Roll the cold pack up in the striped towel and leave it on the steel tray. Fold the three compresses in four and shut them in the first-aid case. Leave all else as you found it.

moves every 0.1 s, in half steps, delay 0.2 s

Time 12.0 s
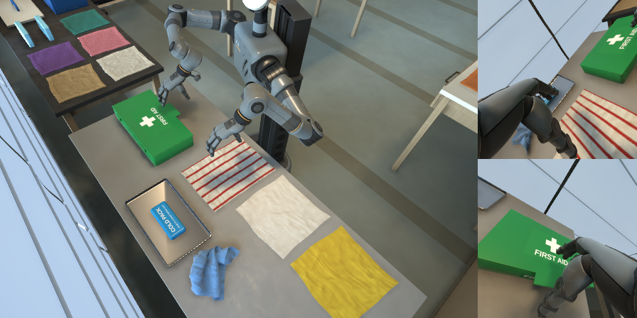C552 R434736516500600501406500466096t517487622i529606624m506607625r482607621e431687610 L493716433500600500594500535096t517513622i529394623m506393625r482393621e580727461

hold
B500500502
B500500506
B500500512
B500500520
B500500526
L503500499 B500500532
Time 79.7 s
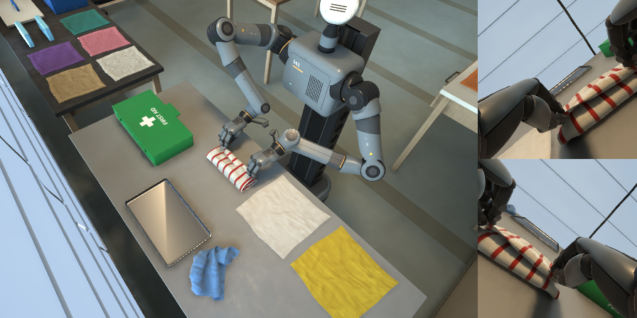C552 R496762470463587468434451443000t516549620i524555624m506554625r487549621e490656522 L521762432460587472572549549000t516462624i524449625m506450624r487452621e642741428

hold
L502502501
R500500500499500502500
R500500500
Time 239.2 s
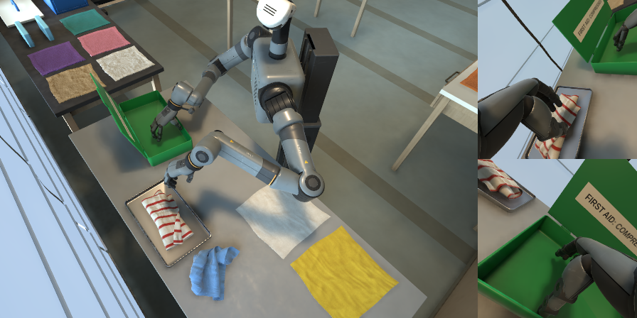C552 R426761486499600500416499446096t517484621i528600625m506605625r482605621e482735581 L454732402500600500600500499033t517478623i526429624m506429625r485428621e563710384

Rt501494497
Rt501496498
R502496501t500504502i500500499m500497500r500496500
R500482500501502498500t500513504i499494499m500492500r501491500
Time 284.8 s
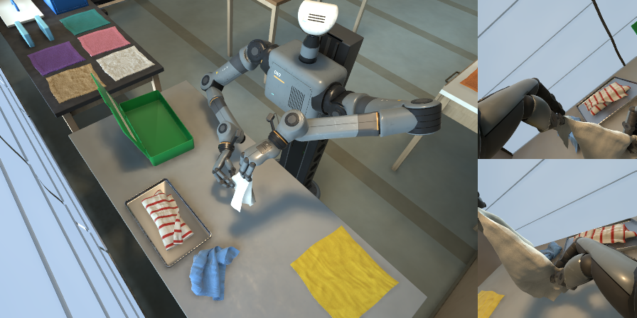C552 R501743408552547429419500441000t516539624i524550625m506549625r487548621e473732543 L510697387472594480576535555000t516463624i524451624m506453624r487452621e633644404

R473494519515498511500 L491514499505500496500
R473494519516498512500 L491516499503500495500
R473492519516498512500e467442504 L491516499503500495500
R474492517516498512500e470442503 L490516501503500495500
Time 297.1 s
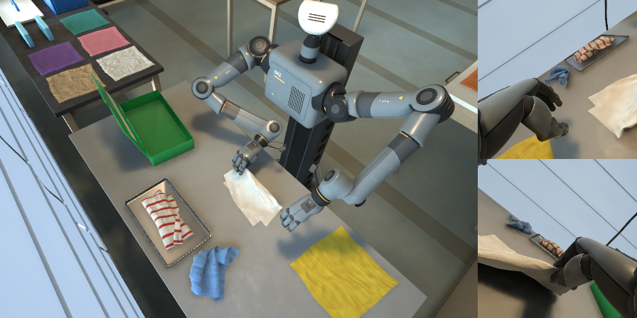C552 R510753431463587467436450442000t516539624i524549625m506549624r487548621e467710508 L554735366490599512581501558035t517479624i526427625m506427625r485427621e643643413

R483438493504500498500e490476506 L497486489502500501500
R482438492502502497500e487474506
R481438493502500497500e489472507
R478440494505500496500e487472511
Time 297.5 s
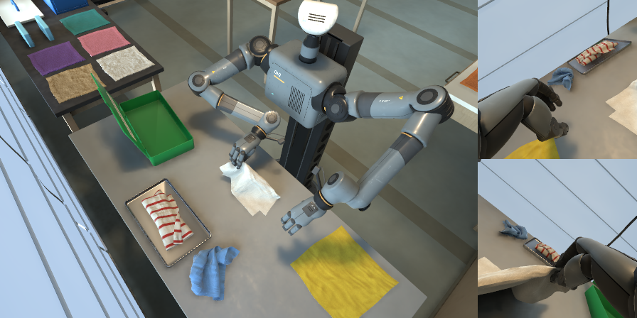C552 R507740429465589469434454441000t516539624i524549625m506549624r487548621e464705510 L553731363490599514581500559035t517479624i526427625m506427625r485427621e643643412

R475440492505500496500e489474510
R473440491502500497500e488472512
R473442491502500497500e487470513
R472442493505500496500
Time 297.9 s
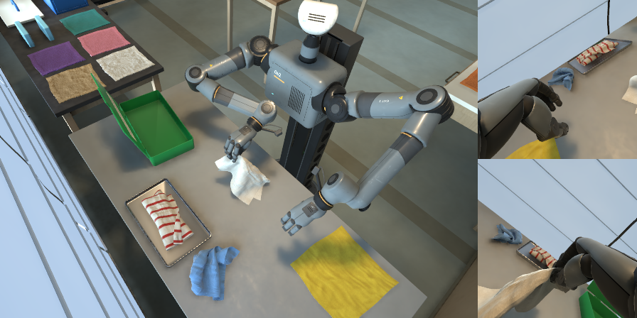C552 R502726427468591472433458439000t516539624i524549625m506549625r487548621e462699512 L553731363490599514581500559035t517479624i526427625m506427625r485427621e643643412

R472442493505500496500
R472442493502500497500
R472442493502502497500
R473444495502502497500
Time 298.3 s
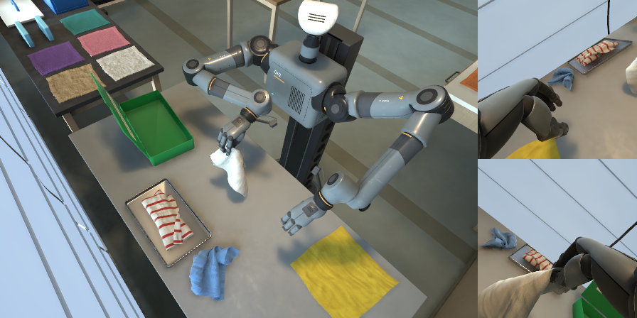C552 R495712425472593475431462438000t516539624i524550625m506549625r487548621e460693515 L553731363490599514581500559035t517479624i526427625m506427625r485427621e643643412

R473446495501500498500e493474512
R475454499501500498500e495472509
R477460500503500499500
R482468499
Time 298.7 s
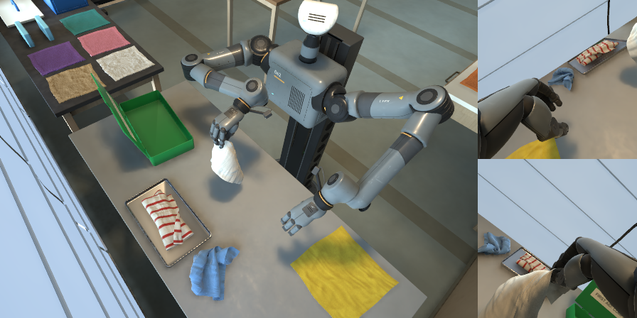C552 R489701424473593476430464438000t516539624i524550625m506549625r487548621e459688516 L553731363490599514581500559035t517479624i526427625m506427625r485427621e643643412

R487474499501500498500
R491484499
R493490500
R497496501
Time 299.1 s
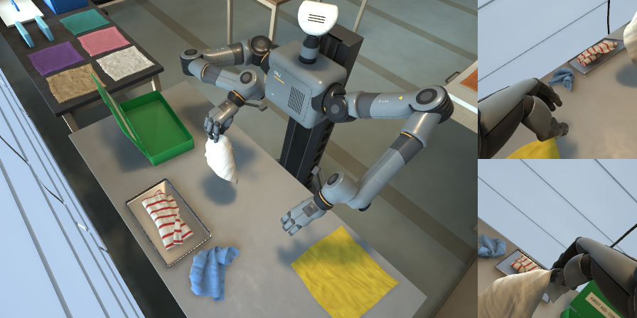C552 R486696424474594478430466438000t516539624i524550625m506549625r487548621e458686517 L553731363490599514581500559035t517479624i526427625m506427625r485427621e643644413

hold
hold
hold
hold
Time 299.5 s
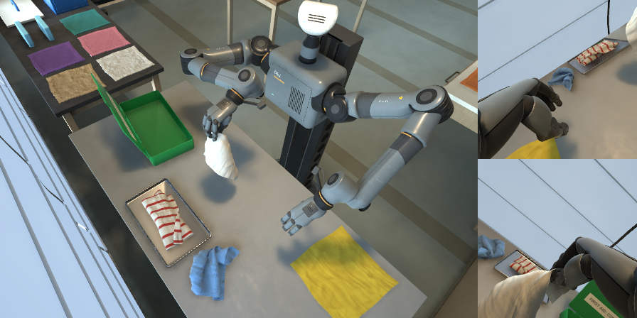C552 R485695424474594478430466438000t516539624i524550625m506549625r487548621e458685517 L553731363490599514581500559035t517479624i526427625m506427625r485427621e643644413

hold
hold
hold
hold
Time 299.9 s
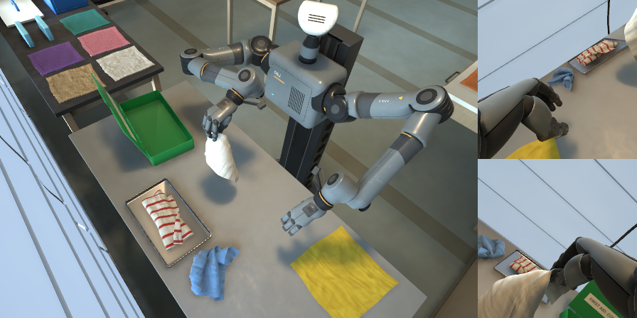C552 R485695424474594478430466438000t516539624i524550625m506549625r487548621e458685517 L553731363490599514581500559035t517479624i526427625m506427625r485427621e643644413

hold
hold
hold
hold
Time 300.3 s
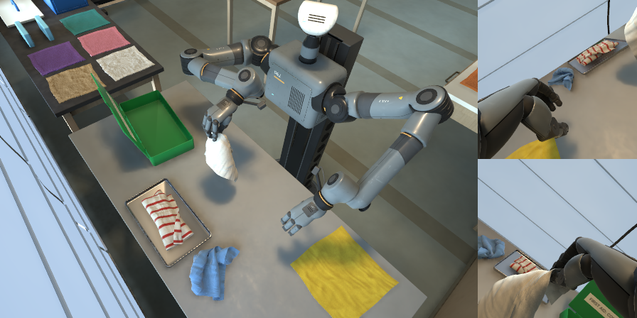C552 R485695424474594478430466438000t516539624i524550625m506549625r487548621e458685517 L553731363490599514581500559035t517479624i526427625m506427625r485427621e643644413

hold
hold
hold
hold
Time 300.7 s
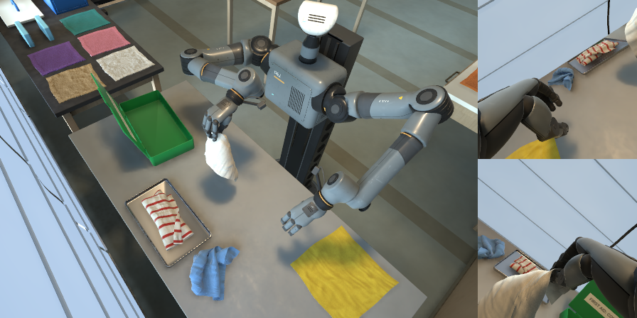C552 R485695424474594478430466438000t516539624i524550625m506549625r487548621e458685517 L553731363490599514581500559035t517479624i526427625m506427625r485427621e643644413

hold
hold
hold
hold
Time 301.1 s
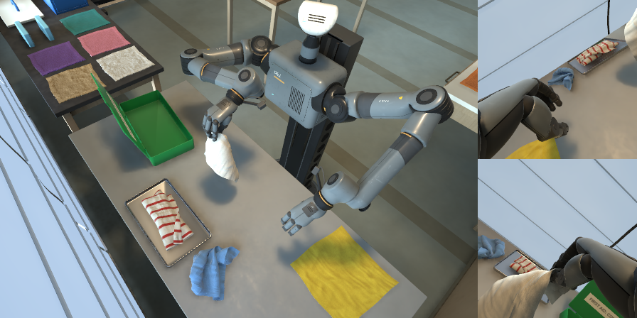C552 R485695424474594478430466438000t516539624i524550625m506549625r487548621e458685517 L553731363490599514581500559035t517479624i526427625m506427625r485427621e643644413

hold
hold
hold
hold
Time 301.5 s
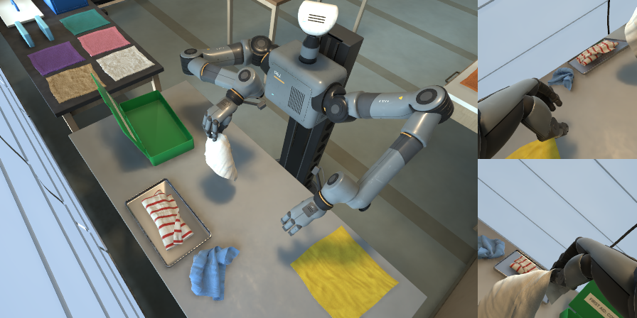C552 R485695424474594478430466438000t516539624i524550625m506549625r487548621e458685517 L553731363490599514581500559035t517479624i526427625m506427625r485427621e643644413

R497500498 B499500500
R493500496 B497500500
R492500493 B495500500
R492498493 B493500500
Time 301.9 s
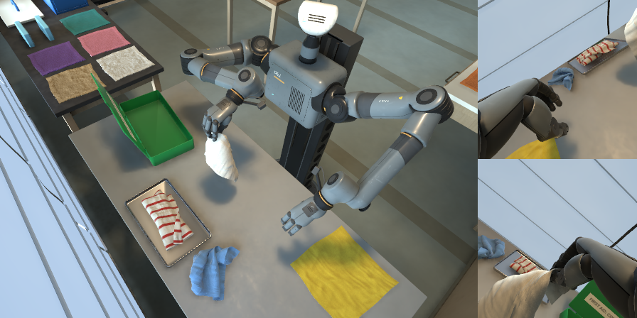C552 R485695424474594478430466438000t516539624i524550625m506549625r487548621e459686518 L554731363490599514581500559035t517479624i526427625m506427625r485427621e644644413

R489498491 B491500500
R485498489 B489500500
R483500485 B488500500
R481500484 B487500500
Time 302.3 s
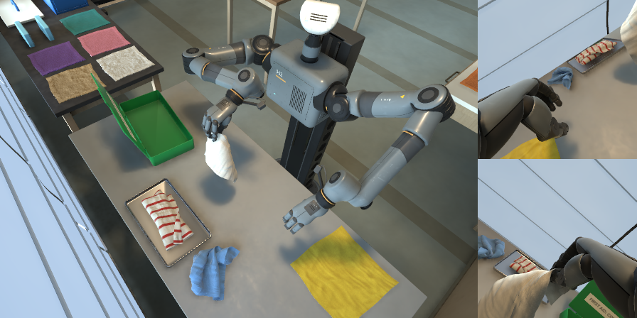C552 R485695424474594478430466438000t516539624i524550625m506549625r487548621e461686520 L557731366490599514581500559035t517479624i526427625m506427625r485427621e647644415

R478498482 B486500500
R478498482 B486500500
R476498481 B485500500
R476500481 B484500500
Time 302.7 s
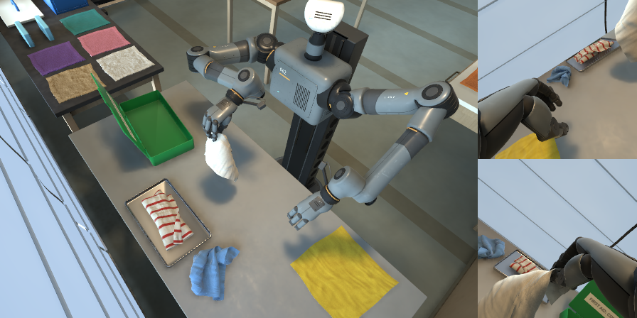C552 R485695424474594478430466438000t516539624i524550625m506549625r487548621e466686523 L560731369490599514581500559035t517479624i526427625m506427625r485427621e651644419

R477500480e501496498 B483500500
R477498480e501492498 Le502500497 B484500500
R474500480 B484500500
R474502480 B485500499
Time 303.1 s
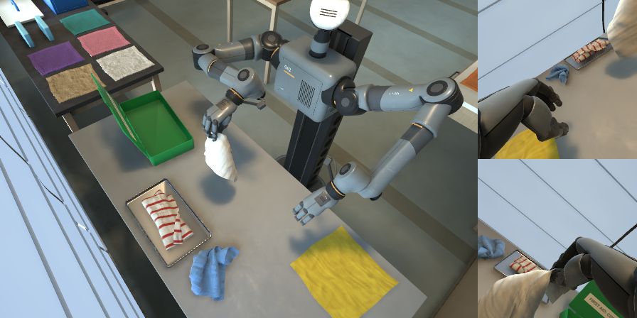C552 R485695424474594478430466437000t516539624i524550625m506549625r487548621e472684527 L567731374490599514581500559035t517479624i526427625m506427625r485427621e657643423

R476498481 B485500499
R480500483 B486500500
R481500484 B487500500
R483498485 B488500500
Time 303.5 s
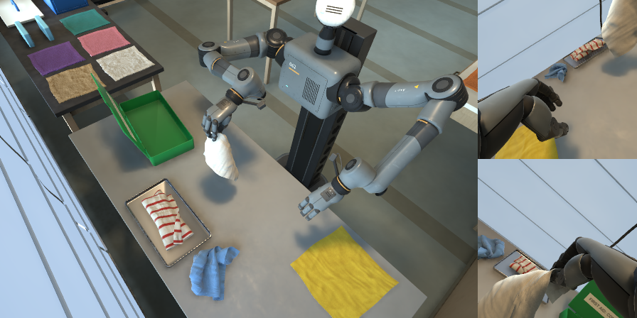C552 R485695424474594478430466438000t516539624i524550625m506549625r487548621e477685530 L571731378490599514581500558035t517479624i526427625m506427625r485427621e662644427

R483500485 B489500500
R485500489 B491500500
R488500493 B493500500
R492500493 B495500500
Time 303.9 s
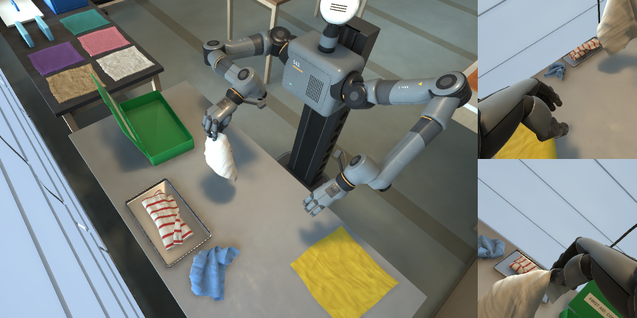C552 R485695425474594478430466438000t516539624i524550625m506549625r487548621e481685532 L575731381490599514581500558035t517479624i526427625m506427625r485427621e665644430

R494500494 B497500500
hold
hold
hold
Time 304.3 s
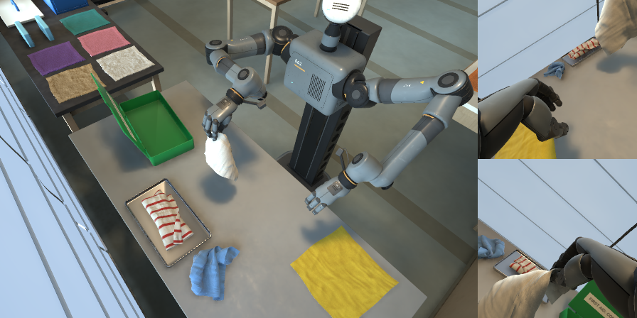C552 R485695424474594478430466438000t516539624i524550625m506549625r487548621e482685533 L576731382490599514581500558035t517479624i526427625m506427625r485427621e666644431

R499498502500498500500
R499498502500496500500
R497496501500490500500
R496494500500486500500
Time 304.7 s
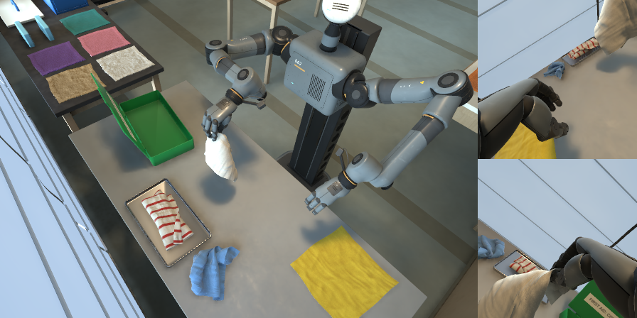C552 R485695424474594477430466437000t516539624i524550625m506549625r487548621e482685533 L576731382490599514581500558035t517479624i526427625m506427625r485427621e666644431

R496492500500480500500
R494492499500476500500
R493488500500474500500
R494488499500472500500
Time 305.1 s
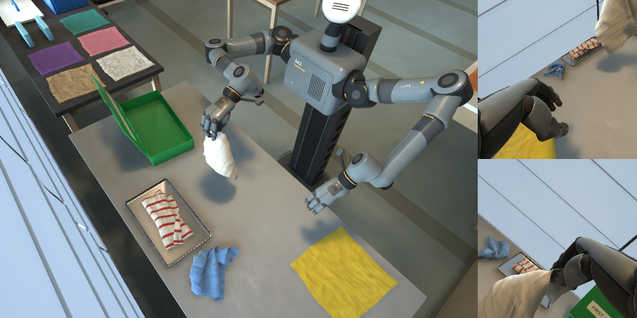C552 R484694424477594475439466429000t515539624i524549625m506549625r487548621e481685537 L576731382490599514581500558035t517479624i526427625m506427625r485427621e666644431

R494488499498470499500
R491490499498470499500
R491488499500472500500
R492488498500472500500
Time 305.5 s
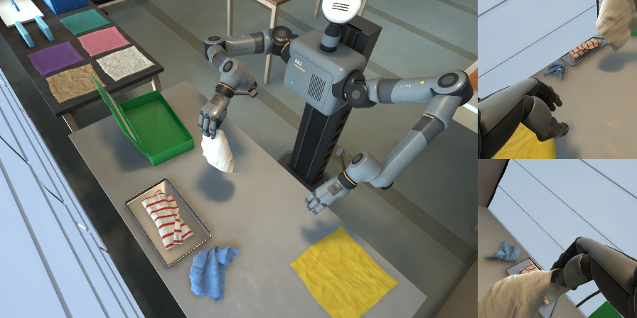C552 R483691424483594470455466417000t515539624i524549625m506549625r487548621e480685543 L576731382490599514581500558035t517479624i526427625m506427625r485427621e666644431

R494488499500472500500e497488517
R494488499500472500500
R492486498500470500500
R494488499500470500500
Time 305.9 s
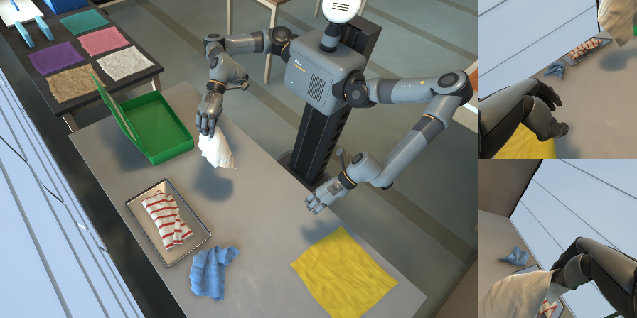C552 R482689423490594467474466410000t515539624i524549624m506549625r487548621e479683546 L576731382490599514581500558035t517479624i526427625m506427625r485427621e666643431

R494490499500472500500
R492488498500472500500
R492488498500470500500
R492488498500470500500
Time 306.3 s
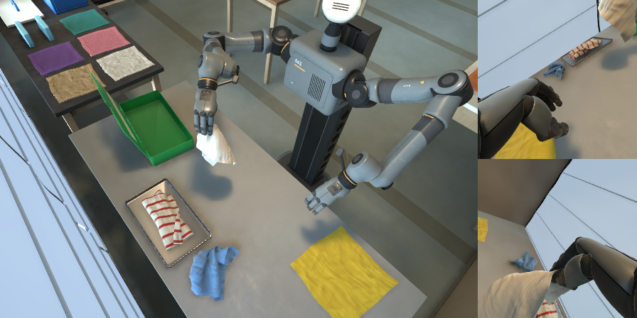C552 R480686422498594466497466406000t514539624i524548624m506550625r487548621e479682546 L576731382490599514581500558035t517479624i526427625m506427625r485427621e666643431

R492488498500472500500
R494488499500472500500
R494490499500472500500
R494488499500474500500
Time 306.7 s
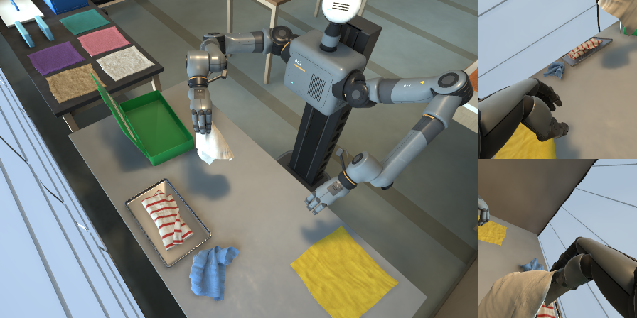C552 R479684422506594467517466408000t514539624i524548624m506550625r487548621e480682542 L576731382490599514581500558035t517479624i526427625m506427625r485427621e666643431

R494490499500478500500
R497494498500484500500
R498496499500490500500
R500496500500492500500
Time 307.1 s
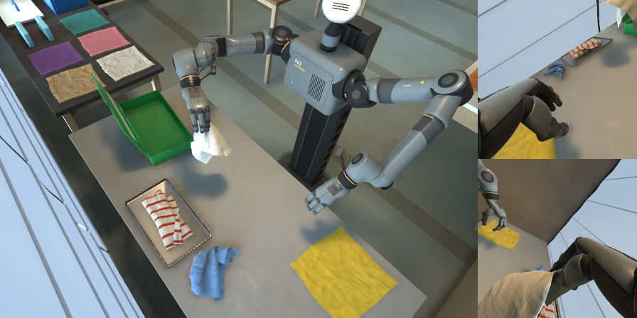C552 R478682422511594468532466412000t514539624i524548624m506551625r487548621e481681537 L576731382490599514581500558035t517479624i526427625m506427625r485427621e666643431

hold
hold
hold
hold
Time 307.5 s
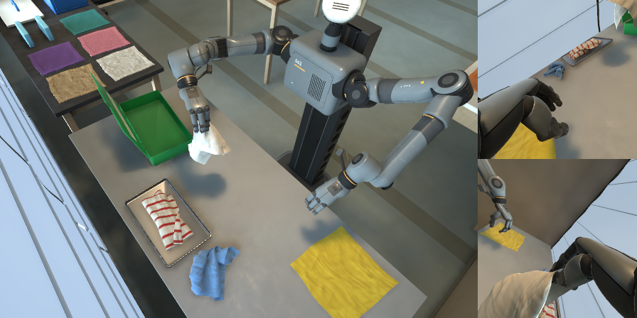C552 R478681421513594468535466413000t513539624i524547624m506551626r487548621e482681535 L576731382490599514581500558035t517479624i526427625m506427625r485427621e666643431

L496500502
L482504510504502505500
L463508524508506510500
L444510537513508517500e495530469
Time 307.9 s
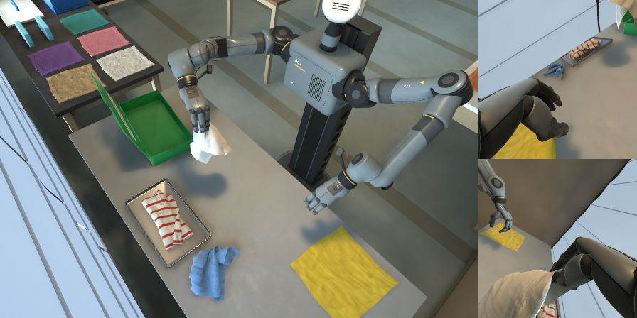C552 R478681421513594468535466413000t513539624i524548624m506551626r487548621e481681535 L575731383489598514581500558035t517479624i526427625m506427625r485427621e666644430

L426510547519508523500e493540461
L414508559523508528500e490554454
L409504565527506532500e495570453
L409496567531502534500
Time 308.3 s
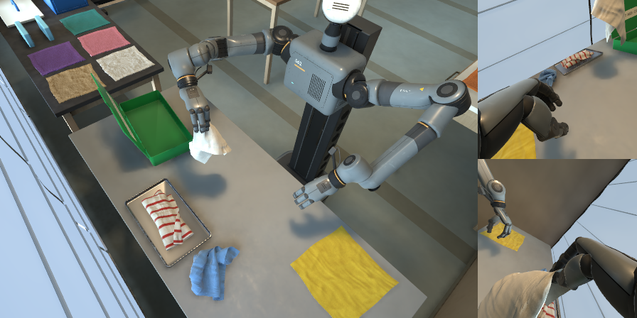C552 R478681421513594468535466413000t513539624i524548624m506551626r487548621e481681535 L561734392477594527584505554035t517479624i526427625m506427625r485427621e665653422

L412486562534498536500
L420478553538492538500
L434476542539488537500
R499500502 L449476528539484532500
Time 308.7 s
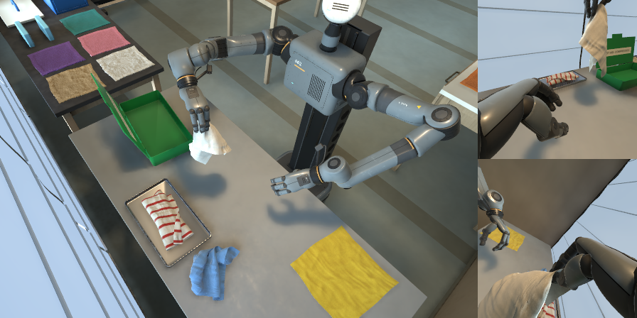C552 R478681421513594468535466413000t513539624i524548624m506551626r487548621e482681535 L539731408452572550581515556035t517479624i526427625m506427625r485427621e664672414

L462474513541482529500
L477478500539480525500
L488482493536480521500
L497486489534482518500
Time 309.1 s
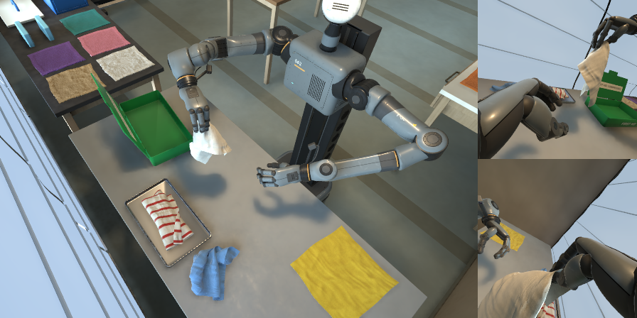C552 R477681422513594468535466413000t513539624i524547624m506551626r487548621e481681535 L530726412435546560572513568035t517479624i526427625m506427625r485427621e666696414

L504492486529484514500
L506496485522486510500e513558533
L507498488517490507500e509544528
L504500498511494504500
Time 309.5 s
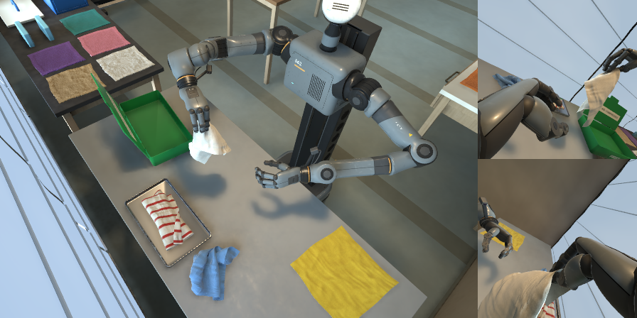C552 R478681422513594468535466413000t513539624i524547624m506551626r487548621e482681535 L530722408421522558560503580035t517479624i526427625m506427625r485427621e669710421

hold
hold
hold
hold
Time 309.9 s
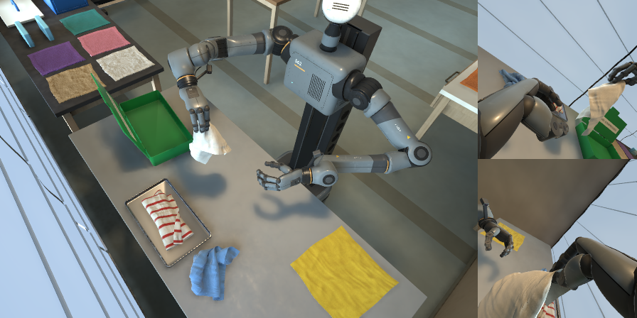C552 R477681421513594468535466413000t513539624i524547624m506551626r487548621e481681535 L530722408419517557558500582035t517479624i526427625m506427625r485427621e670715423

hold
L496502502500502500500t500504500i500496500m500496500r500496500
L488504505t500507500i501494500m500494500r499493500
L477508507501504503500t500506500
L469512514502506504500m500497500r500497500
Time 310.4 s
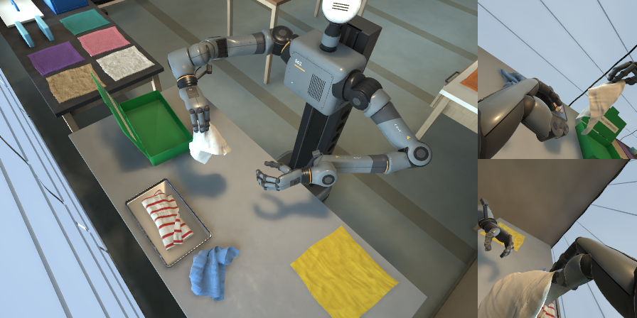C552 R478681422513594468535466413000t513539624i524547624m506551626r487548621e481681535 L529722409420517557558500581041t517482624i526424625m506424625r485424621e669715423

L459514518504506505500
L456516520504508505500
L454514524504508505500
L455512525504508505500
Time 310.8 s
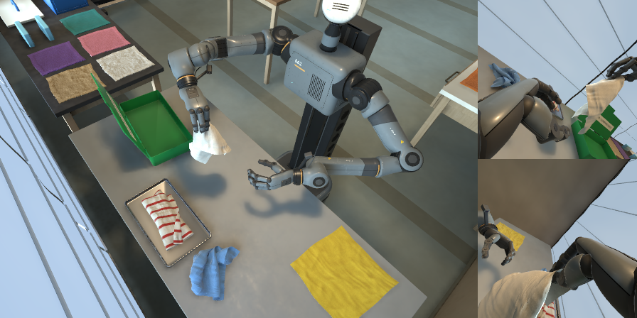C552 R477681422512594468535466413000t513539624i524547624m506551626r487548621e481681535 L519726413423512563563500578047t517485624i526421625m506421625r485421621e661720420

L456512528502508504500
L458510529502508504500
L459508530502506504500
L459506530502506504500
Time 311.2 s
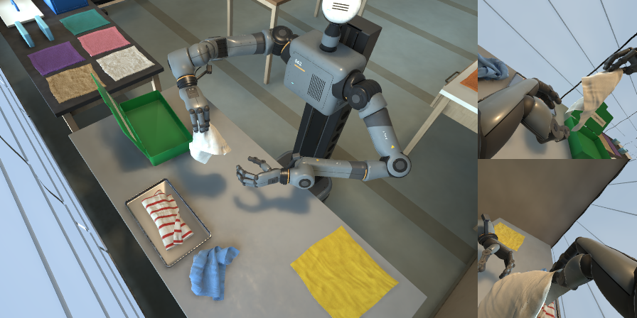C552 R477681422512594468535466413000t513539624i524547624m506551626r487548621e481681535 L511728418426509567567500574047t517485624i526421625m506421625r485421621e651725418

L460504532
L462504533500502500500
L463502536502502501500
L463502536502502501500
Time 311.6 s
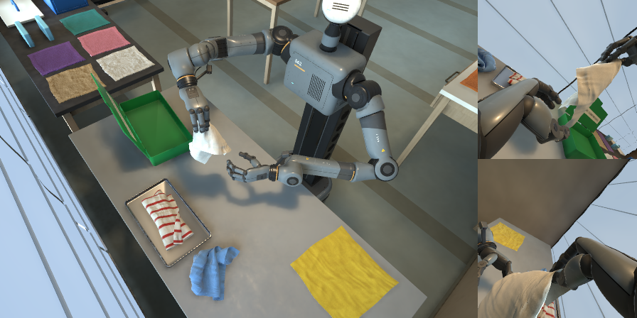C552 R477681422513594468535466413000t513539624i524547624m506551626r487548621e481681535 L502729425428507569570501572047t517485624i526421625m506421625r485421621e642732419

L466502534500502500500
L473500530500502500500
L481500521
L490500513
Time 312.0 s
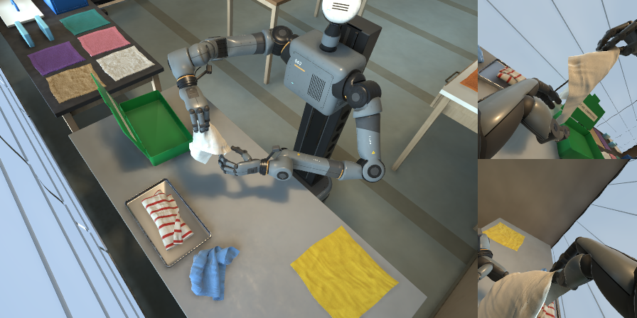C552 R477681422513594468535466413000t513539624i524547624m506551626r487548621e481681535 L495730433430506571571500570047t517485624i526421625m506421625r485421621e635738423

L497500505
hold
hold
hold
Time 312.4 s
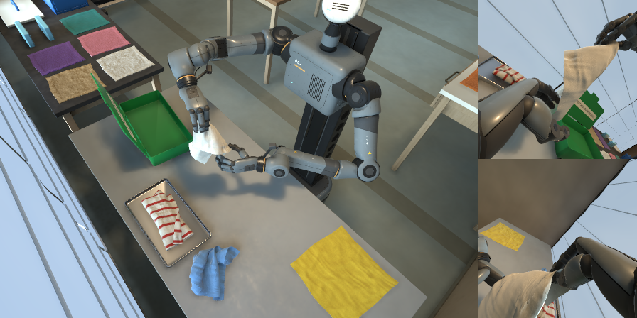C552 R477681422513594468535466413000t513539624i524547624m506551626r487548621e481681535 L493730435430506571571500570047t517485624i526421625m506421625r485421621e633740425

Lt500496500i500503500m500503500r500503500
Lt500494500i500505500m500505500r500505500
Li500505500m500505500r500505500
Lt500495500i499506500m500505500r500505500
Lt500496500i499506500m500505500r500505500
Lt500496500i499506500m500505500r500505500
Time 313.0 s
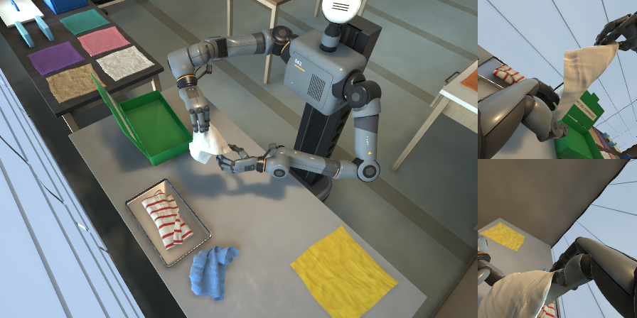C552 R477681422513594468535466413000t513539624i524547624m506551626r487548621e481681535 L493730435430506571571500570036t517480624i526427625m506427625r485426621e633740425

Lt500496500i499506500m500505500r500505500
Lt500496500i499506500m500505500r500505500
Lt500496500i499506500m500505500r500506500
Lt500495500i499506500m500505500r500506500
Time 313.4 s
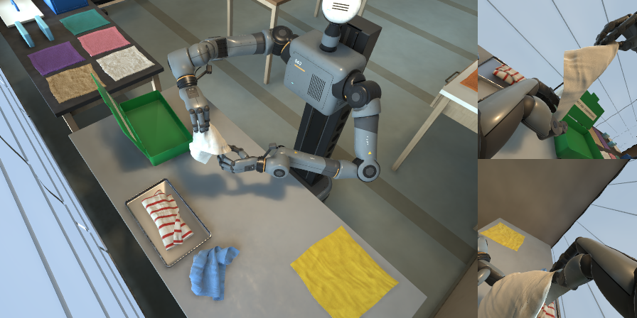C552 R477681422513594468535466413000t513539624i524547624m506551626r487548621e481681535 L493730435430506571571500570024t517475624i525435625m506433625r486432621e633740425

Lt500495500i499506500m500506500r501506500
Lt500495500i499506500m500506500r501506500
Lt500495500i499507500m500506500r501506500
Lt500495500i499507500m500506500r501506500
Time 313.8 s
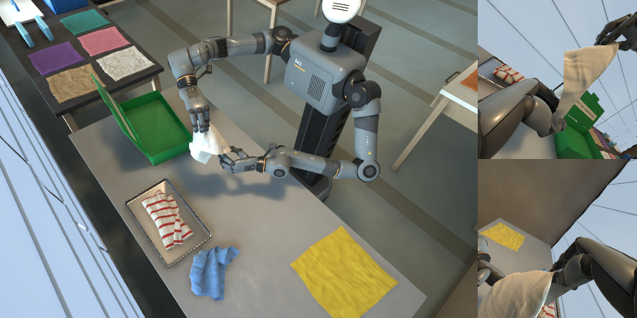C552 R477681422513594468535466413000t513539624i524547624m506551626r487548621e481681535 L493730435430506571571500570010t517469624i524443625m506441625r486441621e633740425

Lt500495500i499507499m500506500r501506500
Lt500495500i499507499m500506500r501506500
Lt500495500m500506500r501506499
Lt500494500m500506500r500505499
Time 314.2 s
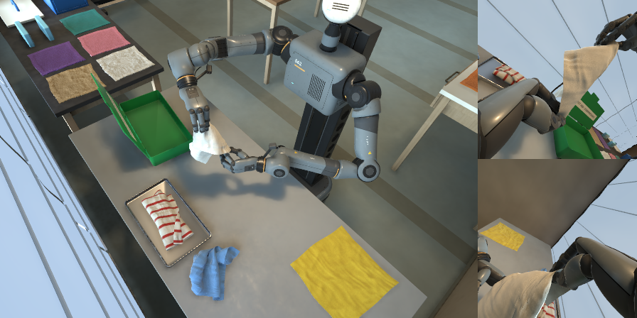C552 R477681422513594468535466413000t513539624i524547624m506551626r487548621e481681535 L493730435430506571571500570000t517464624i524449625m506447625r487447622e633740425

Lt500492499
Lt502483494i499510496m500505497
Lt504468486i499518492m500510494
Lt507458477i498525487m500513492
